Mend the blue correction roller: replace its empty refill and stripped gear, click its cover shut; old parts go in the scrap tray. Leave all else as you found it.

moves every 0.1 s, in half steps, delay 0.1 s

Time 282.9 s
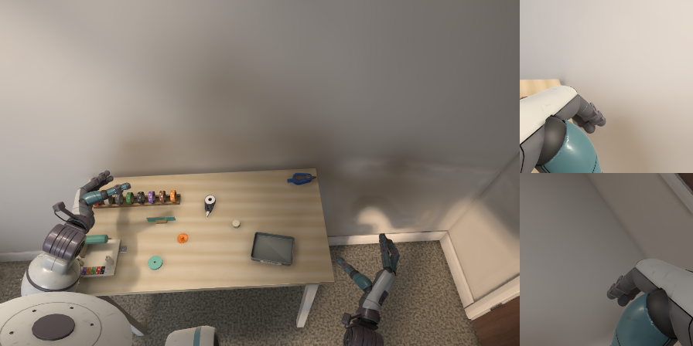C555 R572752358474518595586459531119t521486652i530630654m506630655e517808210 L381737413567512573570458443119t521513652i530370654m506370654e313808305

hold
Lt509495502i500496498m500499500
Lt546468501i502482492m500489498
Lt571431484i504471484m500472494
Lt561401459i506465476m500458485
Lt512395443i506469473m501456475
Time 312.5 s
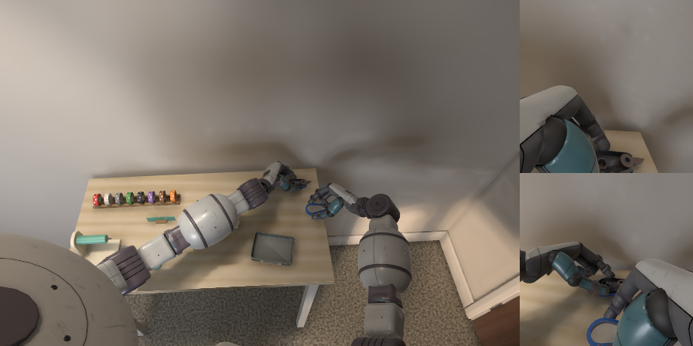C555 R543779411429570490486500599018t524529653i522587655m508546585e566732281 L528782442570571512517500401019t522470653i523416655m509445581e402742340

L485428469500518500500e438482528
L474434450499528498500e415480529
L463450427499536498500e396478524
L454470406499540498500e386476518
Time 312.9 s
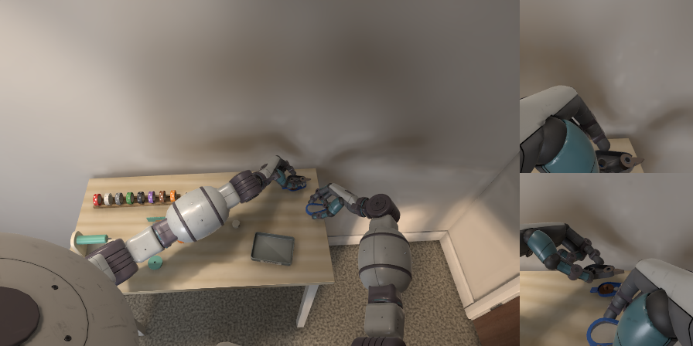C555 R543778411429570490486500599018t524529653i522587655m508546585e566732281 L525768436571571504505500400019t522470653i523416655m509445581e391739345

L452486394499542498500e384470515
L451496392497544499500
L451500392497544499500
L452504394497544499500
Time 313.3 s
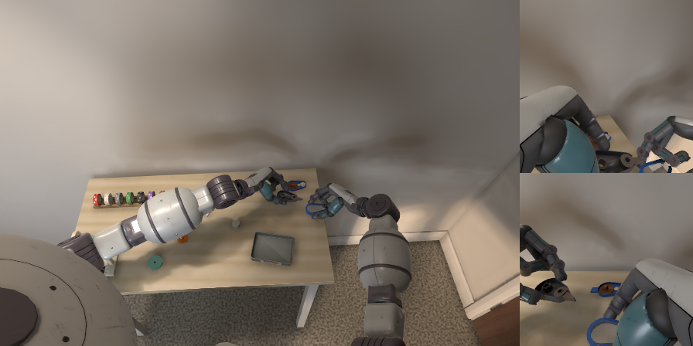C555 R543778411429570490486500599018t524529653i522587655m508546585e566732281 L515764414569571484477501403019t522470653i523416655m509445581e368734347

L452510394497544499500
L453516396497542499500e423442523
L455524404497536499500e437450519
L461530419497530499500
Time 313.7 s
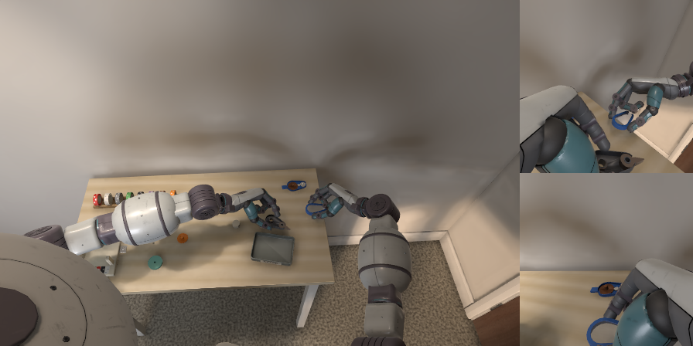C555 R543779411429570490486500599018t524529653i522587655m508546585e566732281 L505766391561571464449501414019t522470653i523416655m509445581e350725350

L473530440497520499500
L483522461
L493514479498504501500
L496506493
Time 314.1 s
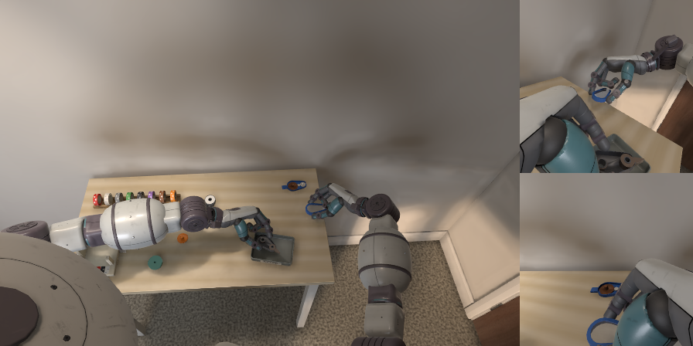C555 R543778411429570490486500599018t524529653i522587655m508546585e566732281 L499771377555571456437501422019t522470653i523416655m509445581e342721350

hold
hold
hold
hold
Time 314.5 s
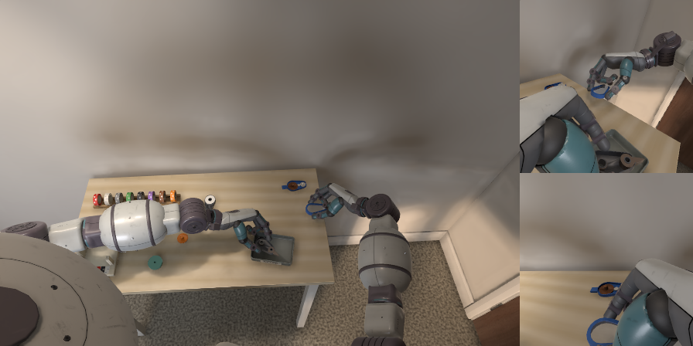C555 R543779411429570490486500599018t524529653i522587655m508546585e566732281 L498772376555571455437500423019t522470653i523416655m509445581e342721350

L509512500
L517526497500498500500
L517540497
L513544499502496499500
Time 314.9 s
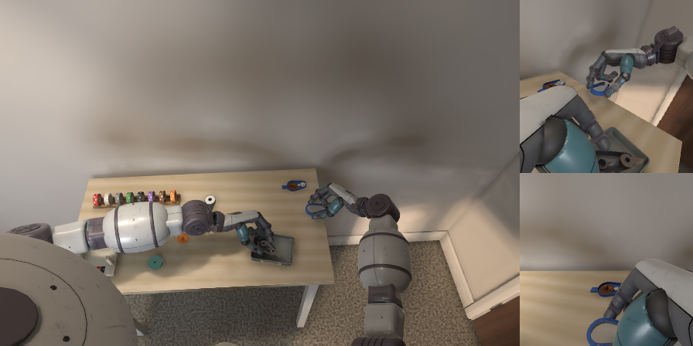C555 R543779411429570490486500599018t524529653i522587655m508546585e566732281 L500776376555571455437500422019t522470653i523416655m509445581e344722349

L507540501
L501532497
L500520500
L502514499
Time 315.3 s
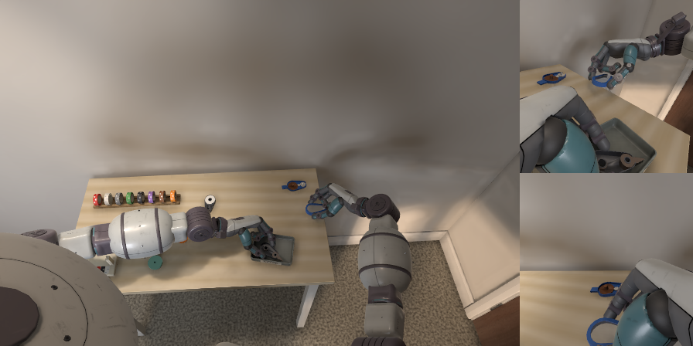C555 R543778411429570490486500599018t524529653i522587655m508546585e566732281 L502783376556571457438500421019t522470653i523416655m509445581e346726347

L500508500
hold
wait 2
Lt500497499i500503499
Lt499500500i500501500
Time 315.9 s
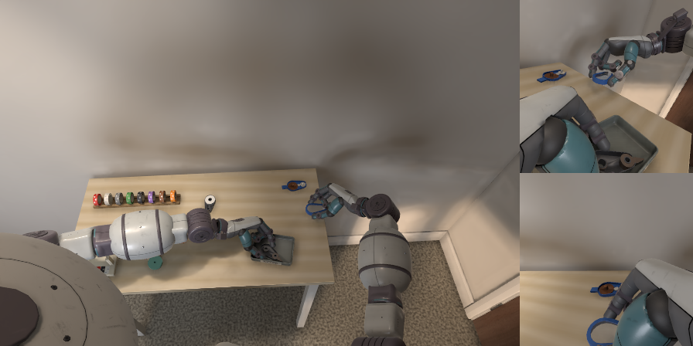C555 R543779411429570490486500599018t524529653i522587655m508546585e566732281 L502785376556571457438501421019t522470653i523416655m509445581e347727346

Lt500501500i500499500
hold
Lt501501500i500499500
L500498500i500499500
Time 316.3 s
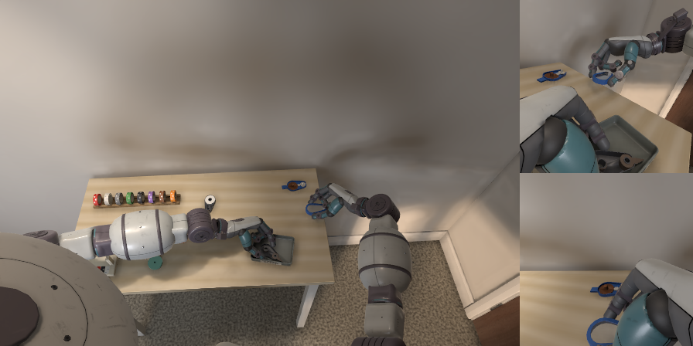C555 R543779411429570490486500599018t524529653i522587655m508546585e566732281 L502785376556571457438500421021t521471653i523415655m509445581e347727346

Lt500505500i499495500m500500501
Lt500506500i499494500m500501506
Lt500504500i500496499m500500507
Lt500502500i500499499m500500507
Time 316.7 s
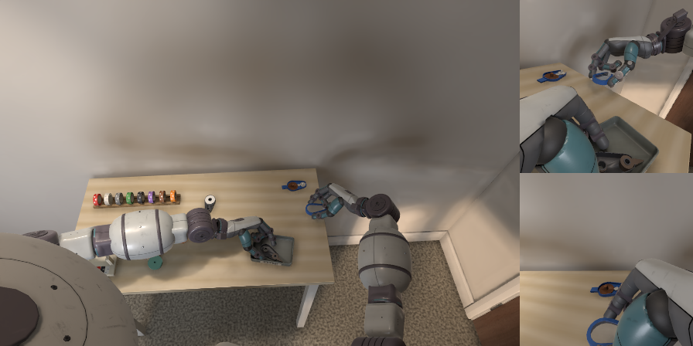C555 R543779411429570490486500599018t524529653i522587655m508546585e566732281 L502784376556571457438501421026t522475653i522410655m509445583e347727346

Lm500500506
Lt500499500
hold
hold
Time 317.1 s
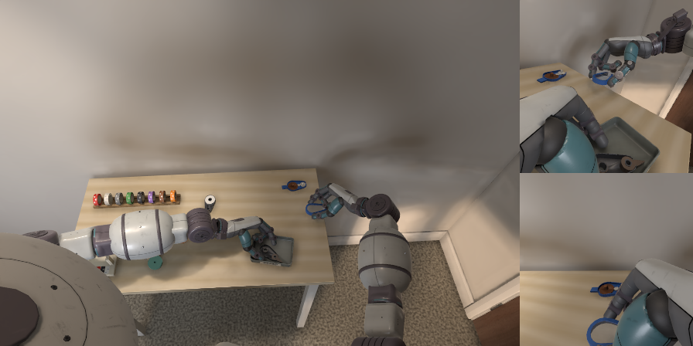C555 R543779411429570490486500599018t524529653i522587655m508546585e566732281 L502784376556571457438501421028t522476653i522409654m509446592e347727346

L500494500t500499500
L500486500t500499500
L500478500
L502470499
L502466499
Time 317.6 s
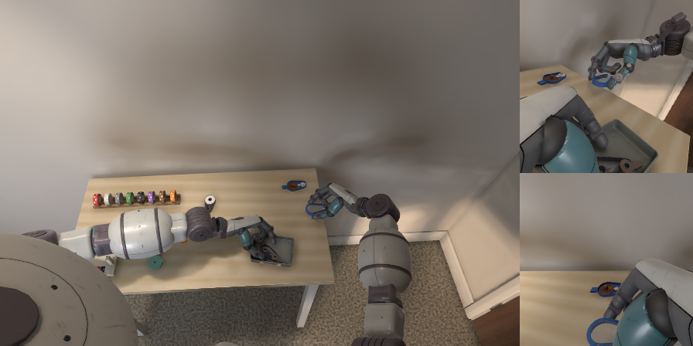C555 R543779411429570490486500599018t524529653i522587655m508546585e566732281 L502782376556571457438500421027t522475653i522409654m509446592e346726347

L500470500e495486512
L500480500e497488511
Le498494505
hold
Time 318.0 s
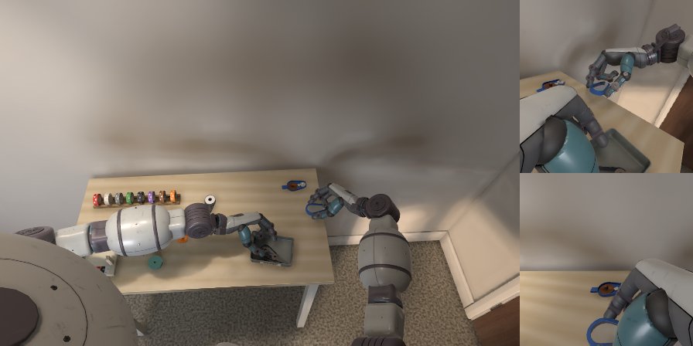C555 R543778411429570490486500599018t524529653i522587655m508546585e566732281 L502776376556571457438501421027t522475653i522409654m509446592e345724348

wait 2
Lt500501500i500499501
Lt499509502i499489502
Lt499523502i499477502
Lt500532499i500470498
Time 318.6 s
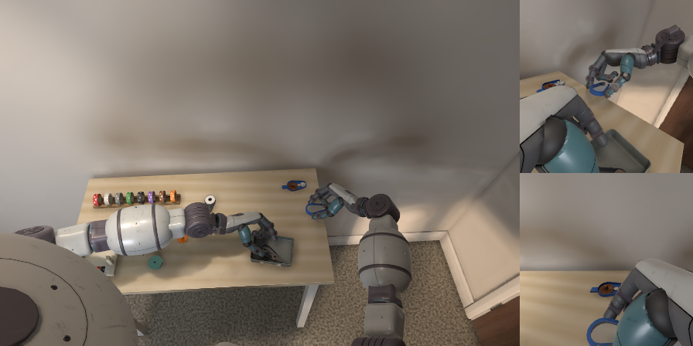C555 R543779411429570490486500599018t524529653i522587655m508546585e566732281 L502776376556571457438500421031t521477654i522406656m509446592e345724348

Lt501529497i501474496
hold
hold
hold
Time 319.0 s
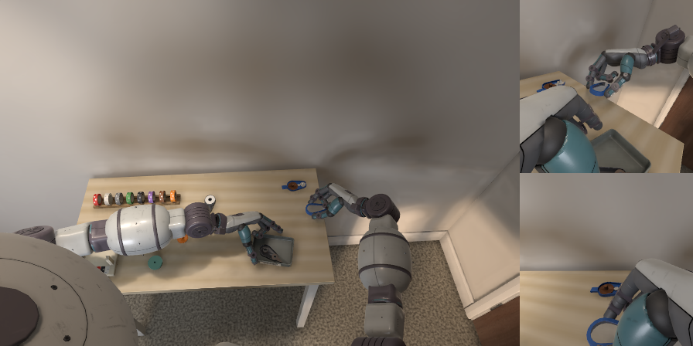C555 R543779411429570490486500599018t524529653i522587655m508546585e566732281 L502776376556571457438500421083t522512652i522372653m509446592e345724348

hold
L504500516501500502500t500491502i500503501
L511502535503500505500t499488502i499506502
L521504557509500511500t499486501i499509501
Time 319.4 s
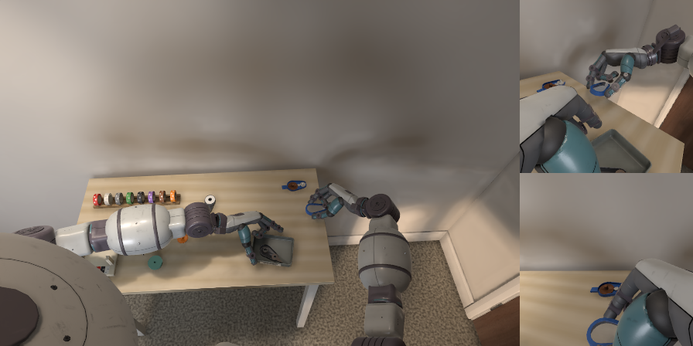C555 R543779411429570490486500599018t524529653i522587655m508546585e566732281 L502776377556571457438500421083t522512652i522371653m509446592e346724349

L530506573514500520500t500488500i500510501
L534504589519498526500t500490500i500510500
L536504597524496530500t500491500
L536504597525496532500t500492498i500506499e585476549
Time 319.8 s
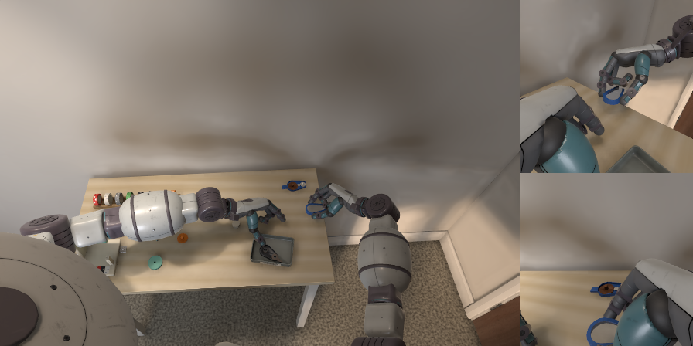C555 R543779411429570490486500599018t524529653i522587655m508546585e566732281 L507777392546581464439500421059t522495653i521385656m509446592e356722357

L538504596523498533500t501490491i500507500e589468551
L538504600525498532500t502489484i500509496e594466548
L539508597526496534500t502491483i501510490
L538508596526496534500t501494488i502510485
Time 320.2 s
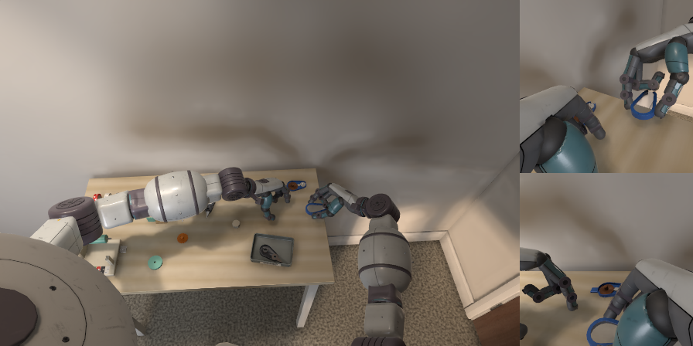C555 R543779411429570490486500599018t524529653i522587655m508546585e566732281 L514779414527594479440499420040t523481645i521395654m509446592e375716367

L537508594525498532500t501493495i503509485
L532514585522498527500t500491498i502508490e595468522
L527514572516498521500t500489500i501509496e583472513
R500500500 L519512554511498512500t500494500i501510499e560482505
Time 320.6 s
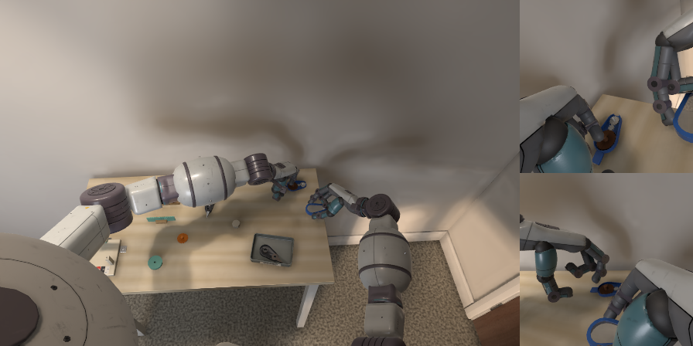C555 R543779411429570490486500599018t524529653i522587655m508546585e566732281 L521781434505600495442499419024t524472633i524409636m509446592e397709373

L513508536i501511500
L504508516t500498500i500505500
L500504504t500495500i501505500
Lt500503499i500502499
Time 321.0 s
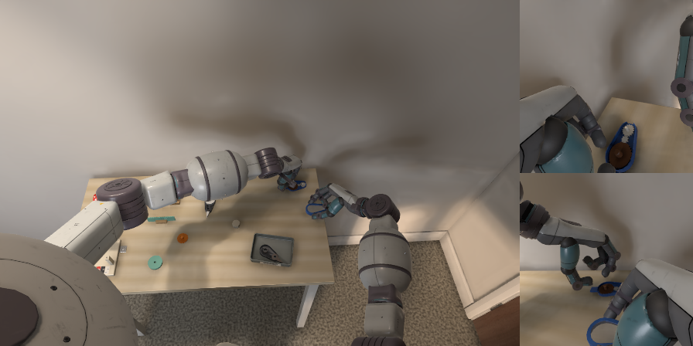C555 R543779411429570490486500599018t524529653i522587655m508546585e566732281 L524784443500600499442499418011t524465634i526421635m509446592e406706374

Lt501502499i501505499m500500497
Lt500501500i500502500m500500501
Lt500497501
L502500499t500496501
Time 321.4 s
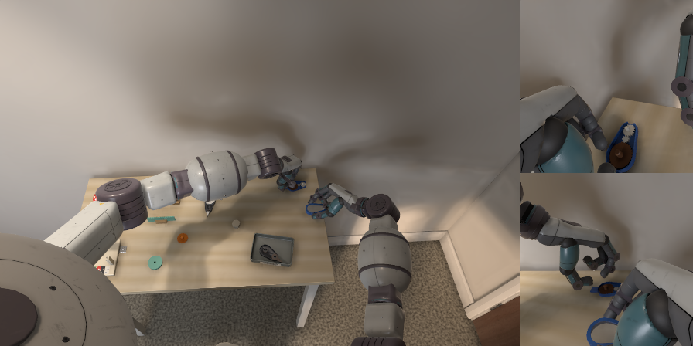C555 R543779411429570490486500599018t524529653i522587655m508546585e566732281 L523783443500600500442500418009t525465633i527425635m509446591e406706373

L503502498t500498500
L508506498t500498499i500502500m500500499
L510506497i500499500m499500500
L510506497i500501500
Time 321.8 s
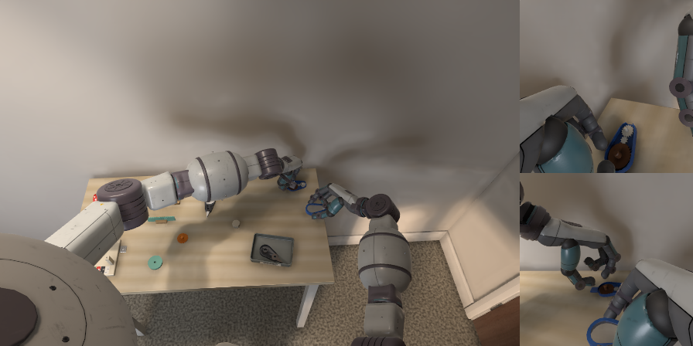C555 R543779411429570490486500599018t524529653i522587655m508546585e566732281 L524784443500600500442500418006t524462633i527425635m509446593e407707373

L507506501t500498500i500499500
L506508499
L508506498
L510508497
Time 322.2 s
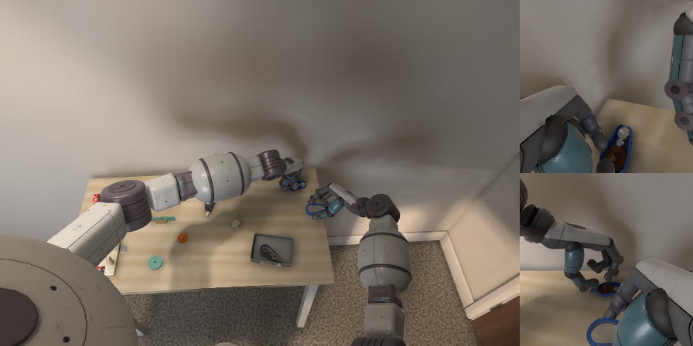C555 R543779411429570490486500599018t524529653i522587655m508546585e566732281 L526785443500600499443499418004t524460633i527424635m508446593e409707373

L506508499
L502510499
L500510500
L500510500
